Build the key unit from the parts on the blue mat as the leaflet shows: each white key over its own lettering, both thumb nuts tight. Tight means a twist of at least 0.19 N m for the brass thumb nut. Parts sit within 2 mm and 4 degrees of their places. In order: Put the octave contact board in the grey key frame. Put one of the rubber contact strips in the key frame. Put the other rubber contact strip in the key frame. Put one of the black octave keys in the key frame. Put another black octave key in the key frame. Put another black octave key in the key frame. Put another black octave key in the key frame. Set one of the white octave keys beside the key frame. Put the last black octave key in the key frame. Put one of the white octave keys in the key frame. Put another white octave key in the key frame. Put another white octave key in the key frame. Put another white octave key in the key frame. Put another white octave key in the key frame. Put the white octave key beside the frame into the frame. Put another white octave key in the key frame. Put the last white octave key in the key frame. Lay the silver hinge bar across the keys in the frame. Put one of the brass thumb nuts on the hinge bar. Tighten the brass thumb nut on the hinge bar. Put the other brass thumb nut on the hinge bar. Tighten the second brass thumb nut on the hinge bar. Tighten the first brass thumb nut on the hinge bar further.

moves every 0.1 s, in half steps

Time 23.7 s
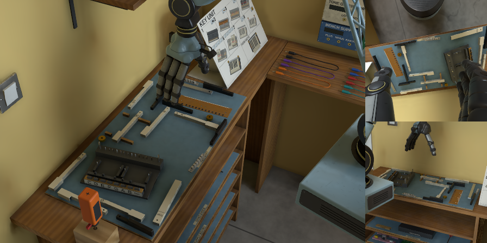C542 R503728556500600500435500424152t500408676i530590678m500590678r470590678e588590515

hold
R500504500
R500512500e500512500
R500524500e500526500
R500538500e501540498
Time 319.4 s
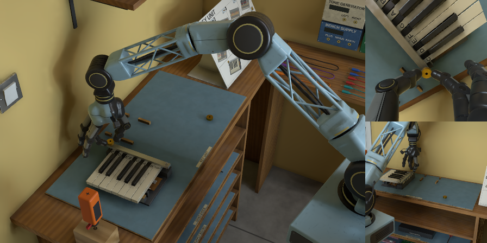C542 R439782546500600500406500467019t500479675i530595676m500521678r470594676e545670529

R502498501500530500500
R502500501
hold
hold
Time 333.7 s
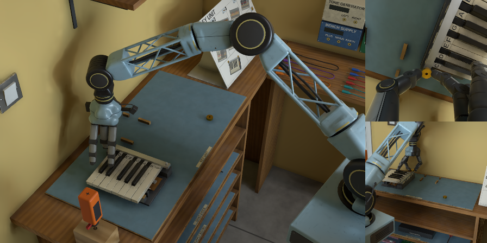C542 R439782546500600500478500403019t500479675i530607671m500521677r470605671e548675539

R502498501500598500500
R502498501500596500500i500499500r500494503
R502498501500596500500i500501499r500494503
R503498500500598500500e493486475
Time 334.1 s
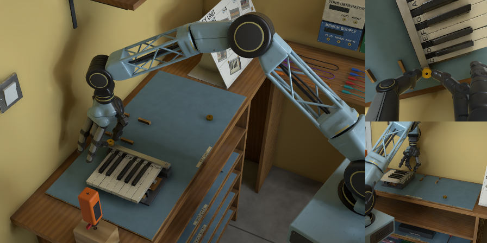C542 R439782547500600500421500438019t500479675i530606671m500521678r470598675e546671532

R503498500500594500500i500497502
R502498501499564502500
hold
R502498501500504500500
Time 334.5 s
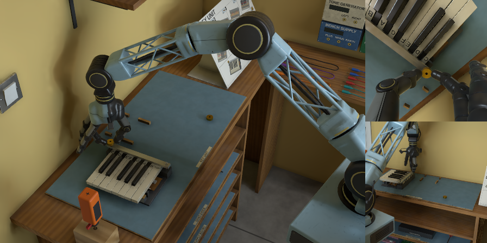C542 R439782546499600500402499479019t500479675i530604673m500521678r470595676e546669529

hold
hold
R502498501500494500500t500503499m500493498
R502496501500484500500t500501500m500499500
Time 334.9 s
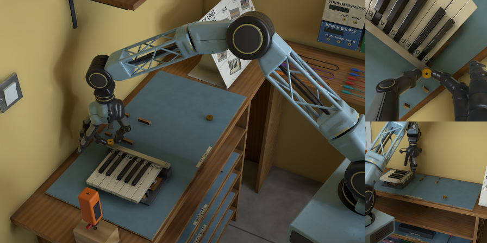C542 R439782546500600500402500478019t500479675i530603673m500522678r470595676e546670529

R499494502500454500500t500499500m500501500
R499492502500426500500
R498494499500410500500t500498500m500500499
R500496500500406500500m500501500
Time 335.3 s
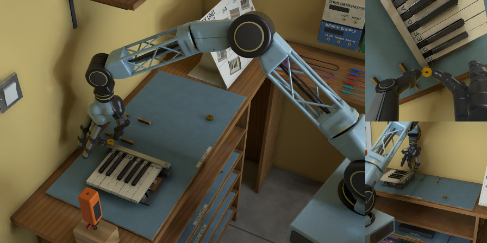C542 R439781547500600499421499439022t500478675i530603673m500523678r470595676e547671533

R500500497501406498500t500495500m500505500
R500502500501406498500t500493500i500510493r500515492
R498500496500408500500i500511492r500519489
R500500500500408500500i500512492r500519489
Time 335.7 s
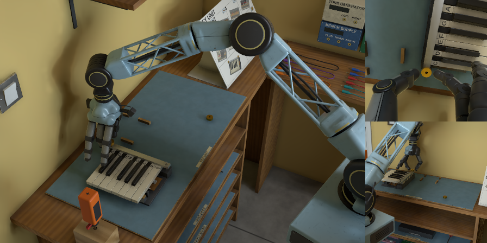C542 R439781546500600500474500403032t500472676i530610669m500528678r470606671e548674538

R500502500500408500500i500513490r500515489e508522531
R498502499500408500500i500510492r500511491
R498500499500408500500r500505495
R500500497500408500500i500505496r500507494
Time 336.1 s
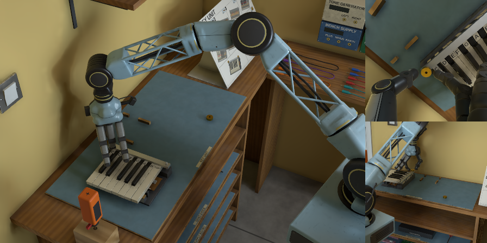C542 R439781546500600500538500407034t500470676i530620661m500528678r470618663e549678544

R500502497500408500500i500505496
R501504498500406500500
R500506500500406500500e502528528
R500508500500414500500
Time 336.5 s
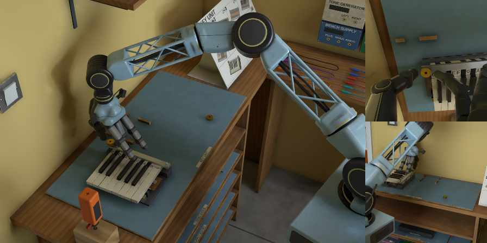C542 R439782546500600500587500450034t500470676i530623658m500528678r470624658e550682548

R500506500500444500500i500502498
hold
hold
hold
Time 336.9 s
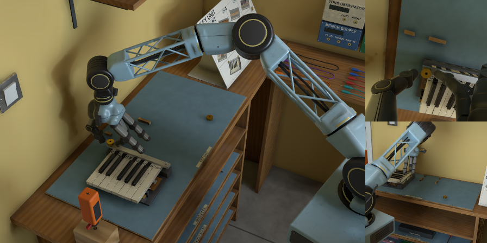C542 R439783546500600500596500473034t500470676i530623659m500528678r470624658e550685550

hold
Rt500503500i500502498m500496500
R499498502498502499500t500504500m500495500
R497498500498504499500t500504500m500495500
R497500500500508500500t500504500m500495500
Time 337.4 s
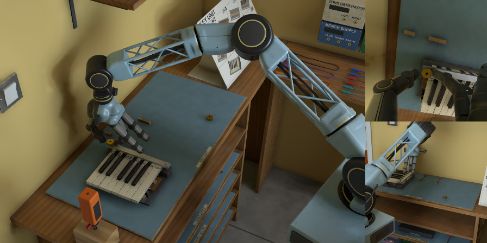C542 R438783546501600499596499471027t500474675i530622659m500524678r470624658e550685550

R500500500500510500500t500504500m500499500
R499500502500516500500t500504501
R499500502500528500500t500499500m500498499
R499500502500544500500t500501499i500501499m500493498r500499500
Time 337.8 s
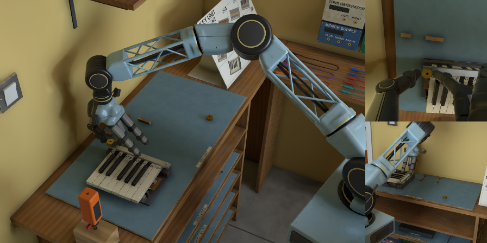C542 R438783546501600499590499457024t500476676i530622660m500524678r470624658e549684549

R502498501500564500500t500504498i500498502m500489496r500496504
R502498501502582501500t500506498i500494505m500487496r500492507
R502498501502594501500i500492506r500492507e499478480
R500498503500598500500i500491506m500488496r500491506
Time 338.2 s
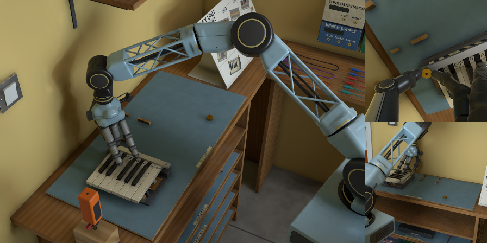C542 R438783546500600500552500415020t500478675i530613667m500521678r470615665e549680546

R500498503500598500500i500494504r500493505
R502498501500598500500i500498501r500496503
R502498501500598500500
R503498503500598500500t500505498i500503498r500501499
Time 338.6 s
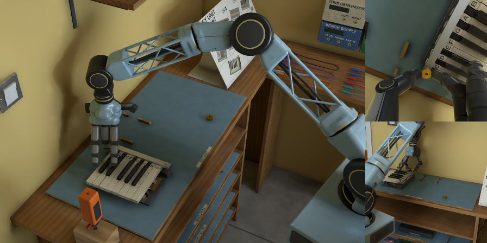C542 R439783546500600499486499401019t500478675i530603673m500521678r470608670e548676540

R502498501500598500500
R503498503500598500500
R503498503500598500500r500497501e495484475
R502498501500596500500r500496502
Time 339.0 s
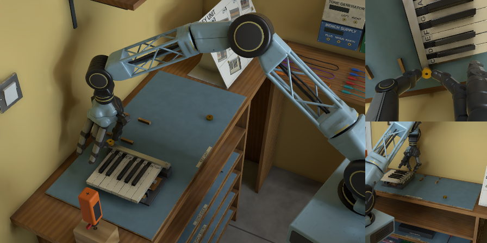C542 R439783546500600500427500432019t500479675i530604673m500521678r470605671e547672534

R502498501500596500500r500495503
R503498500500594500500r500494503
R503498500500564500500
R502498501500528500500
